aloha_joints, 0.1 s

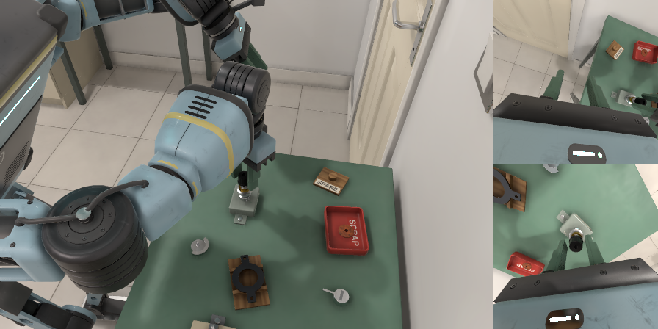R joints 120 0 -86 71 -92 94 -160, 533 59 82, 0 -1 -100, -79 62 -1, 35. L joints 102 57 -55 124 60 -95 -120, 539 281 168, 57 3 -82, 5 -100 -1, 44. Torso joints 346. Base. Camera 609 -444 662, -10 68 -73, 99 13 -1
[1.787, 1.003, -0.968, 2.170, 1.048, -1.660, -2.101, 0.40, 2.102, -0.005, -1.505, 1.244, -1.612, 1.637, -2.801, 0.32, 0.346, 0.000, 0.000, 0.000]

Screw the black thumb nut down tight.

[1.787, 1.003, -0.968, 2.170, 1.048, -1.660, -2.101, 0.40, 2.102, -0.005, -1.506, 1.243, -1.611, 1.637, -2.864, 0.32, 0.346, 0.000, 0.000, 0.000]
